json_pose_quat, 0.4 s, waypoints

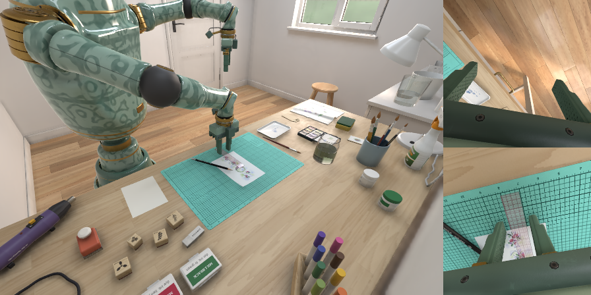R 499 -57 24, 0 -2 -100, 71 71 -1, 35. L 474 302 259, 0 0 -100, 0 100 0, 110. Camera 557 -736 515, -8 81 -58, 99 11 1
{"right": {"position": [0.499, -0.057, 0.024], "rotation": [0.005, 0.382, 0.924, -0.008], "gripper": 0.035}, "left": {"position": [0.474, 0.302, 0.259], "rotation": [0.001, 0.001, -1.000, 0.000], "gripper": 0.110}}

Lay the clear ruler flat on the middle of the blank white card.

{"right": {"position": [0.490, -0.049, 0.013], "rotation": [0.002, 0.382, 0.924, -0.007]}}
